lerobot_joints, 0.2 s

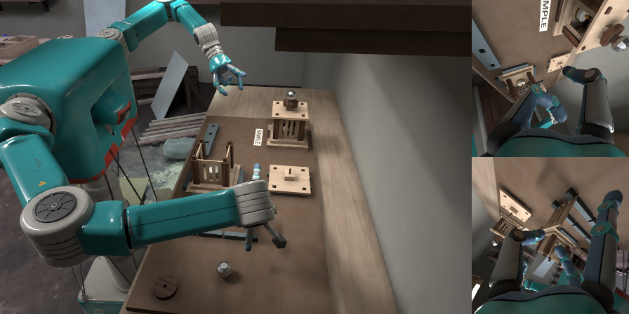R joints 63 66 -57 73 127 -75 -161, 537 -310 145, 4 68 -73, -99 10 5, 27, tips 0 -20 123, 90 0 114, 0 20 123, -96 0 109. L joints 91 82 -86 124 88 -36 -71, 472 191 217, 46 -52 -72, 75 66 0, 54, tips 0 33 124, -17 0 79, 0 -33 124, -94 0 111. Torso joints 485. Camera 519 -827 671, -3 81 -59, 100 3 -1
{"right_j1.pos": 62.5, "right_j2.pos": 66.5, "right_j3.pos": -57.4, "right_j4.pos": 72.6, "right_j5.pos": 127.1, "right_j6.pos": -75.0, "right_j7.pos": -161.0, "right_grip.pos": 22, "right_thumb_x.pos": 0.0, "right_thumb_y.pos": -20.1, "right_thumb_z.pos": 122.6, "right_index_x.pos": 90.1, "right_index_y.pos": 0.0, "right_index_z.pos": 113.8, "right_middle_x.pos": 0.0, "right_middle_y.pos": 20.5, "right_middle_z.pos": 123.2, "right_ring_x.pos": -95.6, "right_ring_y.pos": 0.0, "right_ring_z.pos": 109.1, "left_j1.pos": 91.2, "left_j2.pos": 81.7, "left_j3.pos": -86.2, "left_j4.pos": 124.5, "left_j5.pos": 88.0, "left_j6.pos": -35.8, "left_j7.pos": -71.1, "left_grip.pos": 42, "left_thumb_x.pos": 0.0, "left_thumb_y.pos": 33.5, "left_thumb_z.pos": 123.8, "left_index_x.pos": -17.2, "left_index_y.pos": 0.0, "left_index_z.pos": 79.0, "left_middle_x.pos": 0.0, "left_middle_y.pos": -33.5, "left_middle_z.pos": 123.6, "left_ring_x.pos": -93.5, "left_ring_y.pos": 0.0, "left_ring_z.pos": 111.0, "t1.pos": 484.8}

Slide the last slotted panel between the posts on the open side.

{"right_j1.pos": 61.7, "right_j2.pos": 65.7, "right_j3.pos": -57.5, "right_j4.pos": 72.7, "right_j5.pos": 126.3, "right_j6.pos": -73.9, "right_j7.pos": -161.0, "right_grip.pos": 22, "right_thumb_x.pos": 0.0, "right_thumb_y.pos": -20.2, "right_thumb_z.pos": 122.6, "right_index_x.pos": 93.5, "right_index_y.pos": 0.0, "right_index_z.pos": 110.5, "right_middle_x.pos": 0.0, "right_middle_y.pos": 20.5, "right_middle_z.pos": 123.1, "right_ring_x.pos": -96.1, "right_ring_y.pos": 0.0, "right_ring_z.pos": 109.0, "left_j1.pos": 91.2, "left_j2.pos": 81.6, "left_j3.pos": -86.2, "left_j4.pos": 124.4, "left_j5.pos": 88.0, "left_j6.pos": -35.8, "left_j7.pos": -71.2, "left_grip.pos": 42, "left_thumb_x.pos": 0.0, "left_thumb_y.pos": 33.4, "left_thumb_z.pos": 123.7, "left_index_x.pos": -17.2, "left_index_y.pos": 0.0, "left_index_z.pos": 79.2, "left_middle_x.pos": 0.0, "left_middle_y.pos": -33.6, "left_middle_z.pos": 123.5, "left_ring_x.pos": -96.6, "left_ring_y.pos": 0.0, "left_ring_z.pos": 108.0, "t1.pos": 484.8}
